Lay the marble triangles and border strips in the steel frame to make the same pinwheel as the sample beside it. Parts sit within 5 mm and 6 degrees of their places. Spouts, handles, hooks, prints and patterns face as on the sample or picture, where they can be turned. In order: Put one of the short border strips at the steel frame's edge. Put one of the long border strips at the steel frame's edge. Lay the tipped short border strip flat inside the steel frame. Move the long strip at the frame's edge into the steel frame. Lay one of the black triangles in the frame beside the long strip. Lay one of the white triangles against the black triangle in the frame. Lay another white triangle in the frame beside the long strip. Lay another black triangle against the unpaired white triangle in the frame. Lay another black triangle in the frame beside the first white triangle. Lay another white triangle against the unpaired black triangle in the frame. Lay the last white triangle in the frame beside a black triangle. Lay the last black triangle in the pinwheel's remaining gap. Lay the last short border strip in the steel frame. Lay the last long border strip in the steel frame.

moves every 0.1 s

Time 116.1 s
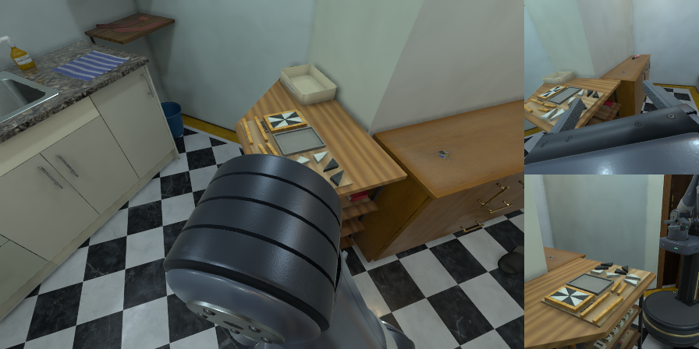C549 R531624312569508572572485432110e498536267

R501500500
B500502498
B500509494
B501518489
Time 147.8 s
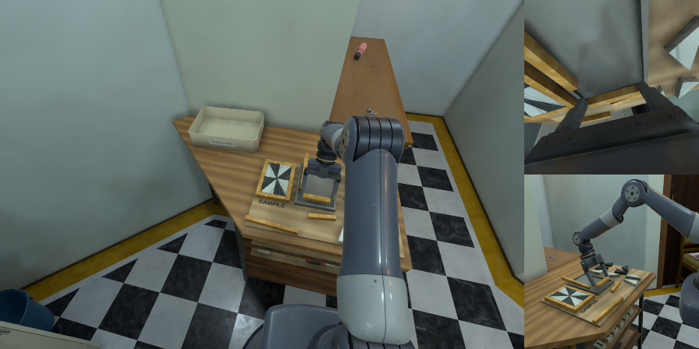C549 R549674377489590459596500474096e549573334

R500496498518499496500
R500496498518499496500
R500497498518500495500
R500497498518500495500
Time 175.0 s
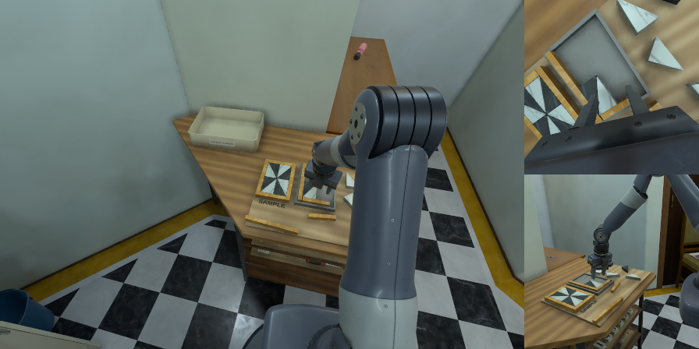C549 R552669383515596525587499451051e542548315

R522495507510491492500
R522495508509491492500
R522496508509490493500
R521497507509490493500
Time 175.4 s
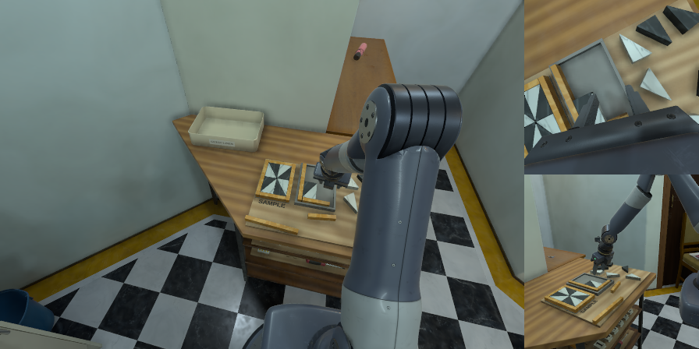C549 R562667387521589540593495464051e545546313

R520497507509491494500
R520498508508490496500
R519499508507490498500
R519500507506490499500
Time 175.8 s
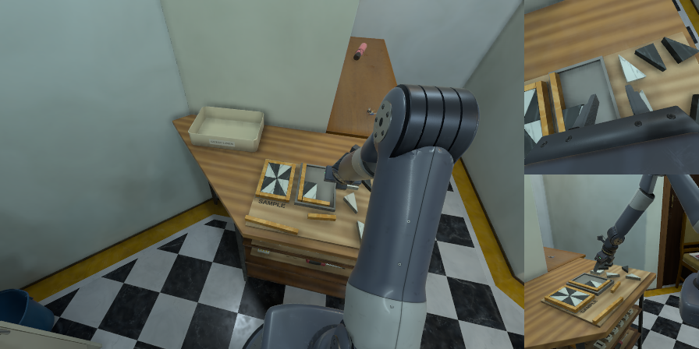C549 R570666391519582553597492477051e551547314

R519500506506489499500
R519500507506489500500
R519501507506488500500
R518501507505487501500
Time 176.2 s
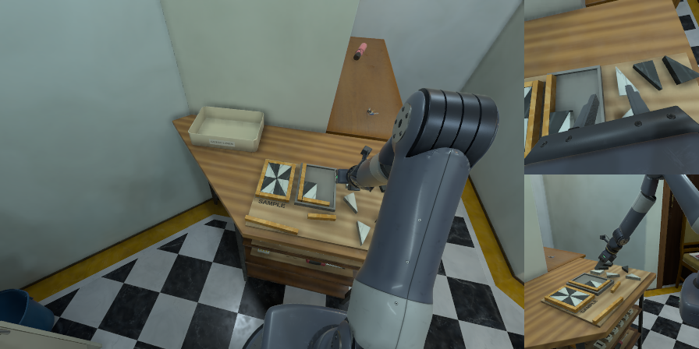C549 R578667393510578562600493494051e559550314

R516501507504486502500
R512503505503485503500
R509504504501484503500
R507504502500483502500
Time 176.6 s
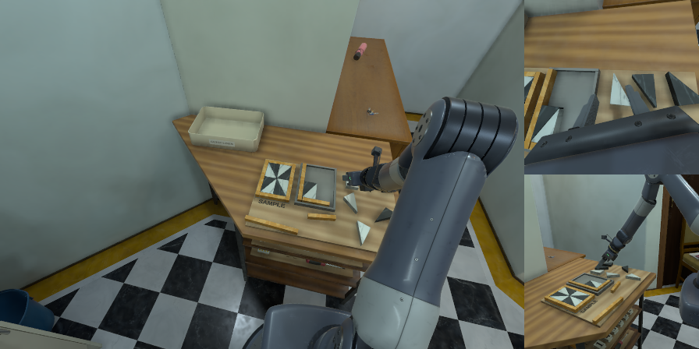C549 R583669396494575566599496513051e568554315

R504504500500484501500
R501505499499487501500
R500503499499492501500
hold
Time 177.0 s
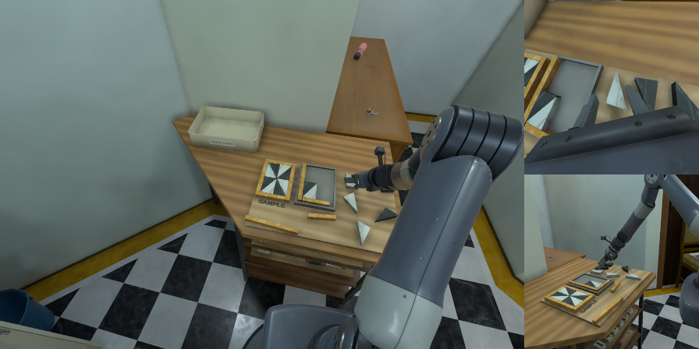C549 R584671396479576561594498534051e574558316

hold
hold
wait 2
R499499500
hold
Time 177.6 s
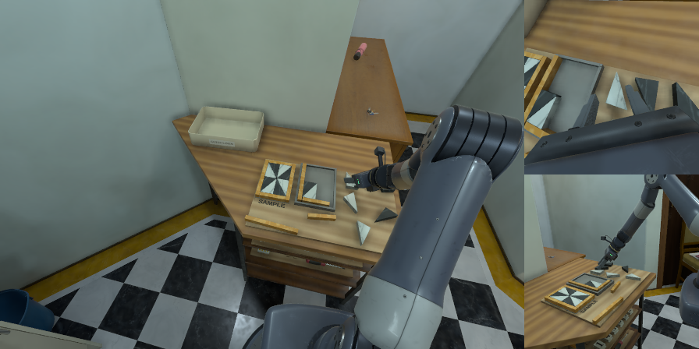C549 R584671396479576561594498535051e574558316

R499499499
hold
hold
R500506499
R500513499
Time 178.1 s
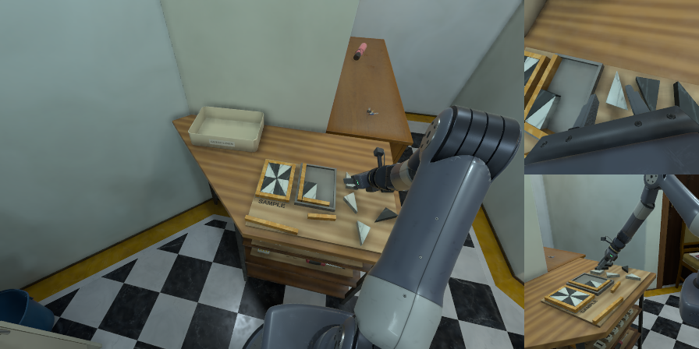C549 R584672396479576562594498535051e574558317

R500514499
R500511499501501500500
R500507499
R500504499500500500500
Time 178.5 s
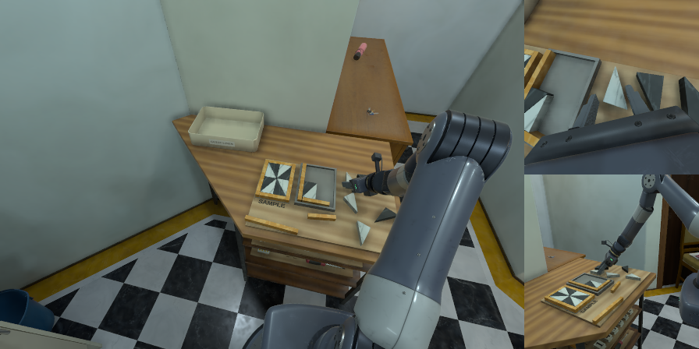C549 R584677396479575562594498534051e575562319

hold
hold
hold
R500499499500500500477
hold
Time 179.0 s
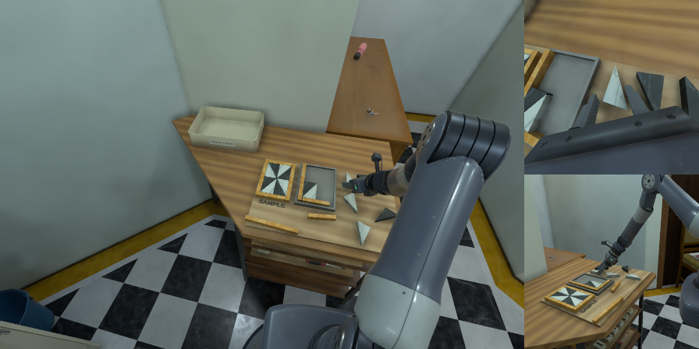C549 R584678396479576562594499534046e575562319

hold
hold
hold
hold
R500492499
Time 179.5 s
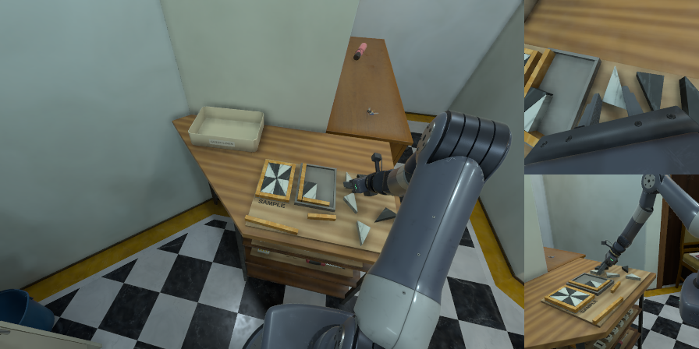C549 R584678396479576562594499534039e575562319

R499484500
R495476500
R490473500
R480475501
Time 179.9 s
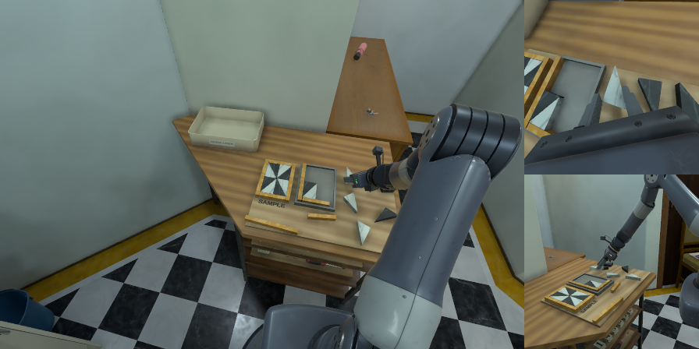C549 R582669396479576562594498534039e572556316

R471481503
R462488504
R458493504
R456498504
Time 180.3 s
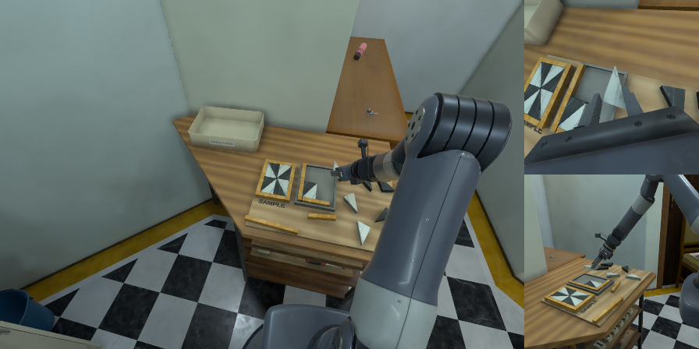C549 R567664398479576562594498534039e562551315

R456501504
R458504504
R463506503
R473508502
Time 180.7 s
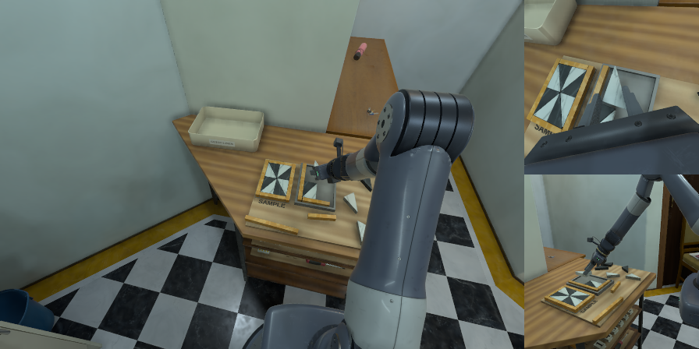C549 R549666400479576562594498534039e552551317

R484508501
R493505500
hold
hold
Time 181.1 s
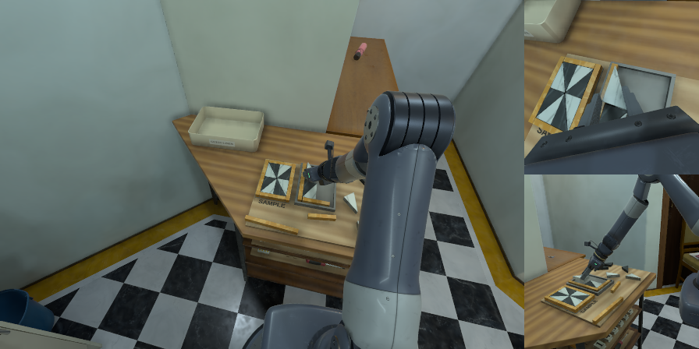C549 R544668401479576562594499534039e550553319

hold
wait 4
R501503499
R501508499501499500500
R500510500
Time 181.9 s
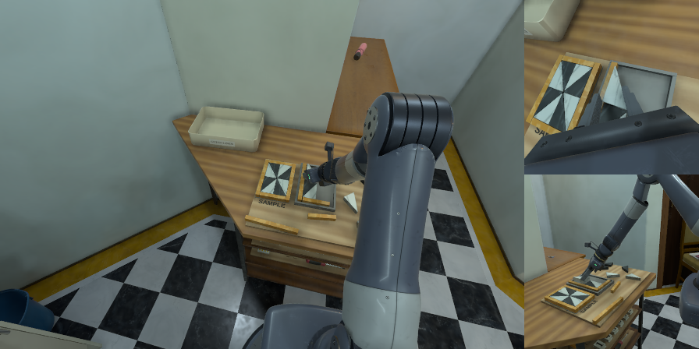C549 R544670401478575562594498535039e550554321

R500509499
R500506498
R500503498
R499501499
